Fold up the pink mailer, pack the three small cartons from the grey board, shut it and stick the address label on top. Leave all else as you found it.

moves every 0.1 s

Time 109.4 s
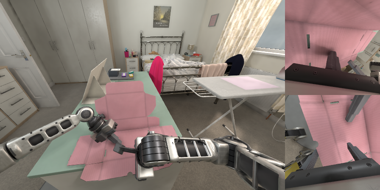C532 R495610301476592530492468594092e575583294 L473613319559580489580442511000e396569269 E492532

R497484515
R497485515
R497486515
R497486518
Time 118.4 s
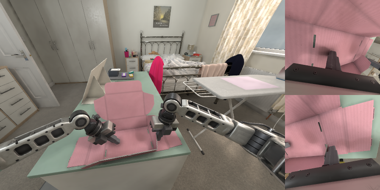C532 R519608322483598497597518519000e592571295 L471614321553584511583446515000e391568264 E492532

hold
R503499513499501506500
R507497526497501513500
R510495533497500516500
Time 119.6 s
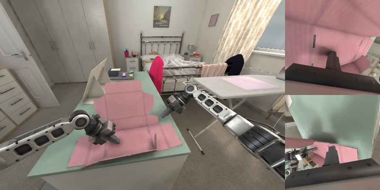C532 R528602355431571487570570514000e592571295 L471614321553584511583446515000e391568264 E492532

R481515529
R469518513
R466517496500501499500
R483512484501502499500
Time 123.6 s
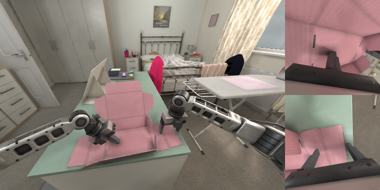C532 R537611335494600500598506519089e598568293 L471614321553584511583446515000e391568264 E492532

R503514498497499498492
R495511499
R491503500
R491494500
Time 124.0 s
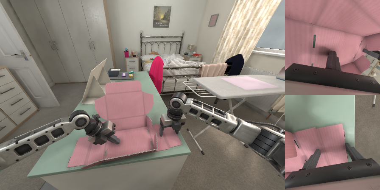C532 R536614334496600499598504519082e596569293 L471614322553584511583446515000e391568264 E492532

R492485500
R490480499
R487481498500500501490
R485483498
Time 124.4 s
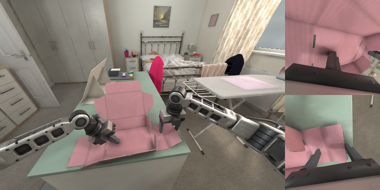C532 R534606334498600499598503518074e595567295 L470613322553584511583446515000e391568264 E492532

R484485497500499503484
R482488497e494492508
R485492498500499502517e497488508
R500497501500500500500e504490502
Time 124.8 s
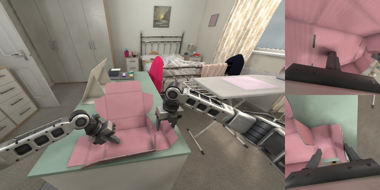C532 R529601333496600500598504520081e593563299 L471614322553584511583446515000e391568264 E492532

R516504504500500499517
R522514505
R518523505
R508527503
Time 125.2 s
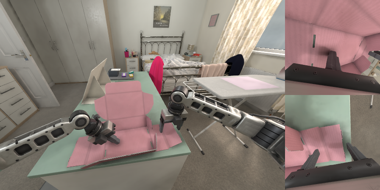C532 R537608334497600499598503520089e597563295 L471614322553584511583446515000e391568264 E492532

R500524501500500500478
R498514500500500499500
R499503500500500498464
R497491500500500498500
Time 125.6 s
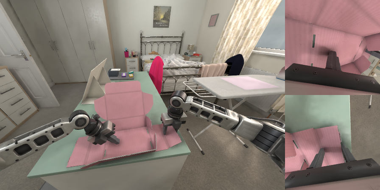C532 R537612334499600500598501519054e597565294 L470614322553584511583446515000e391568264 E492532

R490486499500499499476 L501511499499500501500
R489485498
R484490496499499501468
R487493498
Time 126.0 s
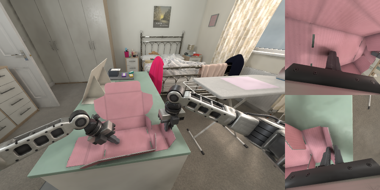C532 R533605334499600500598501520010e595564297 L471614322552584511583446515000e391568264 E492532

R492500499
R497503500
R498503500
hold
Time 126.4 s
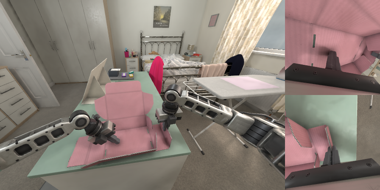C532 R530604333499600500598501520002e592564299 L471614322553584511583446515000e391568264 E492532

R500503500500500498500
hold
hold
R498493499500500497500e498490506
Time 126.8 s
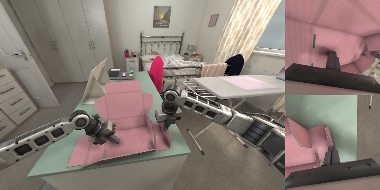C532 R530604333500600500598500519002e592564299 L471614322553584511583446515000e391568264 E492532

R494482499501500495500e494480512
R487473497501500495500e488473517
R479471496501500496500e482470519
R471474494501499496500e475469520
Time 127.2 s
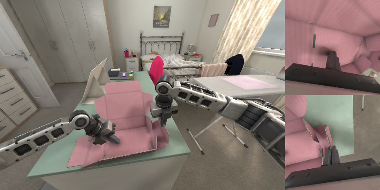C532 R524593332510600502598490519002e587553305 L470614322552584511583446515000e391568264 E492532

R465479493501499496500e469470519
R462489493501499496500e466473516
R464497493501499497500e467476512
R471504494501499496500e471481508
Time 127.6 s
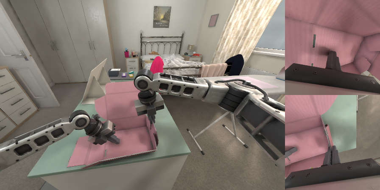C532 R511586329520598504596480519002e572540313 L471614322553584512583446515000e391568264 E492532

R482507496501500496538e479483505
R500507500500500503500e506485498
R515502503498499511500e533490493 Le501502500
R518487504497499513500
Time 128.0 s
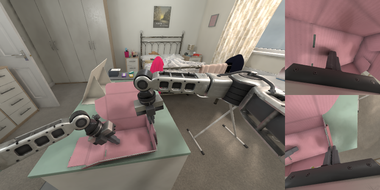C532 R512586329515599503597485519002e572533313 L471614322553584511583446515000e391568264 E492532

R511471502498500512500
R504473502499500507500
hold
hold
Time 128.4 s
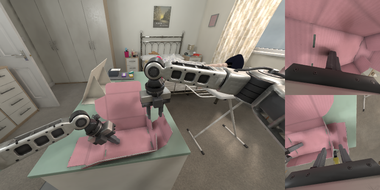C532 R514578330507600502598493520040e580531310 L471614322553584511583446515000e391567264 E492532

R500501501
hold
hold
R479503497499500504460 L501495499
R459505494498500509500 L501479499
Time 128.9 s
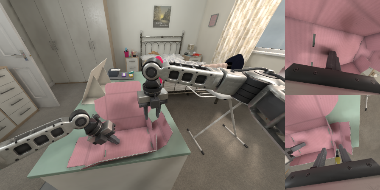C532 R508579328503600500598497520026e578531311 L471612321552585510583447516000e391567264 E492532

R450506491498500510500 L501465500
R454508492498500510500e476506506 L500461499e498492504
R471521495499500507500 L500461500e497485507
R490535499 L499465497e495482505
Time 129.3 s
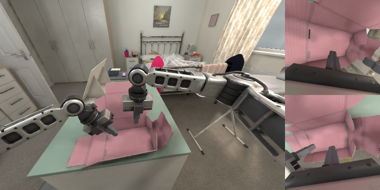C532 R493585326492600498598509520000e569535313 L471595321552585510583447516000e390561267 E492532

R500543500 L489479482
R501543500 L480496464499500501500
R500543499 L475504456
R501541500 L475504455500500501500
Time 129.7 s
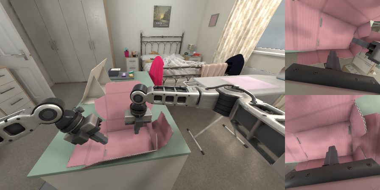C532 R493603326491600498598509520000e569544313 L463592306551585510584448516000e382557256 E492532

R501534500 L475504455
R500526500 L475504455499500501500
R500522500 L475504455
R500520500 L477507459499500501500
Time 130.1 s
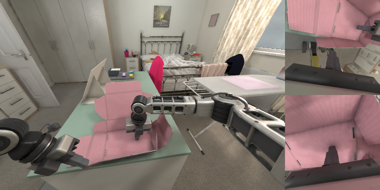C532 R493614326491600498598509520000e568551312 L452594287550586510585449517000e373548234 E492532

R500512500 L488524479
R500510500 L498540502
L502537516
L500523520
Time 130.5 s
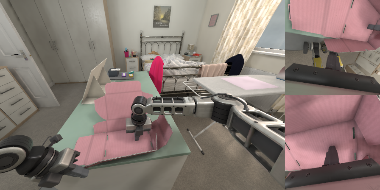C532 R493614326491600499598509520000e568551312 L451607288550586510585450517000e373550231 E492532

L494510524
L489504526500500501500
L489504530499500503500e505508519
L496505531498500505500e508510528
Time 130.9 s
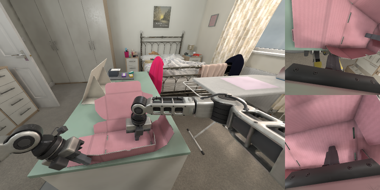C532 R493614326491600499598509520000e568552312 L447608299548587509586451516000e374553237 E492532

L505504531497499510500
L513502528497499515500
L521497524497500518500
L525495518497500518500
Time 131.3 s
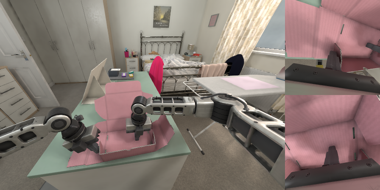C532 R493614326491600499598509520000e568551312 L454608309528596505594472518000e382559256 E492532

L528496510498499513500
L530498502499499508500
L529500494499500504500
L523500490
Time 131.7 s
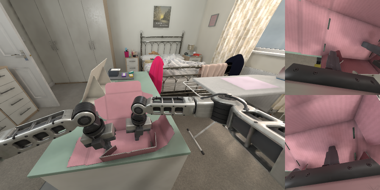C532 R493614326491600499598509520000e568551312 L466607308517599503597483519000e394561271 E492532

L499500499
L475501510
L467502509
L472503501
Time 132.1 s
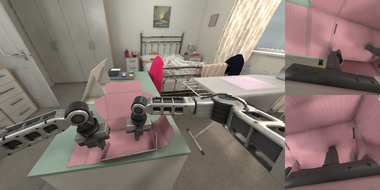C532 R493614326491600499598509520000e568551312 L457607310517598503597483519000e390560268 E492532

L477503496
L479503496
L486502498
hold
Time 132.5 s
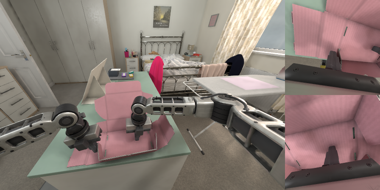C532 R493614326491600499598509520000e568551312 L450608308517598503597482519000e385559261 E492532

hold
hold
hold
hold
L500502502
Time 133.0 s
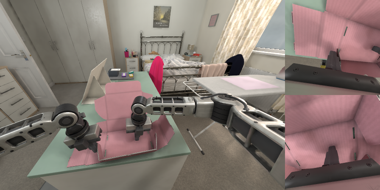C532 R493614326491600499598509520000e568551312 L450608308517598503597483519000e385559261 E492532

hold
hold
hold
L491498512502500494500
L483496522503500487500
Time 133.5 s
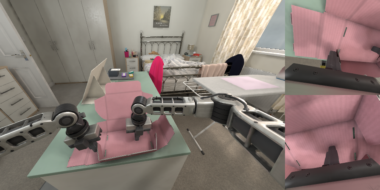C532 R493614326491600499598509520000e568551312 L449608310520598504596479519000e384559260 E492532

L479495526503500483500
L480495526503500483500
L479495527503500484500
L479495526503500484500
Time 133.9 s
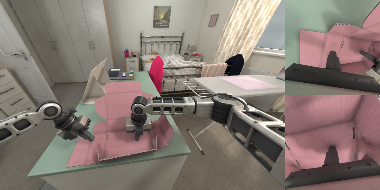C532 R493614326491600499598509520000e568551312 L440605321543590508588456517000e381558254 E492532

L480495526503500484500e499500498
L480495526503500484500
L479494526503500484500
L482496526503500485500
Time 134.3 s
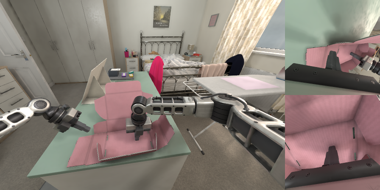C532 R493614326491600499598509520000e568551312 L431602332564576512575435515000e382560255 E492532

L493505531502499491500
L507514534
L524518524
L533517509
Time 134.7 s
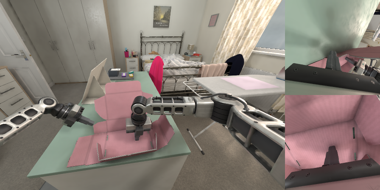C532 R493614326491600499598509520000e568551312 L434606344570570514569429514000e390564265 E492532

L522511492501499501500
L505505481502498501500
L500503475505494504500
L506504475509490507500
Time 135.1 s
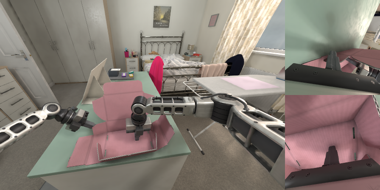C532 R493614326491600499598509520000e568551312 L439609338567572520570430514000e386565257 E492532

L511502481509491510500
L513499488506494513500
L513498492504495514500
L512498493504495514500e498491504
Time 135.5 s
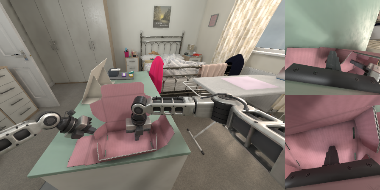C532 R493614326491600499598509520000e568551312 L444608331550579534580442515000e381562250 E492532

L513499496505495515500
L515499498505496515500
L516499500505496514500
L516499501505496514500
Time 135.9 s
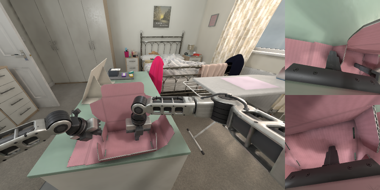C532 R493614326491600499598509520000e568551312 L450608330530585544590460517000e383561255 E492532

L521499505503497513500
L525499511500499511500
L525499517499500506500
L518500518
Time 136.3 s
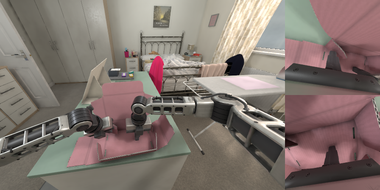C532 R493614326491600499598509520000e568551312 L460607334515587546595474519000e392565268 E492532

L499501502
L480502485
L472503483
L475503491
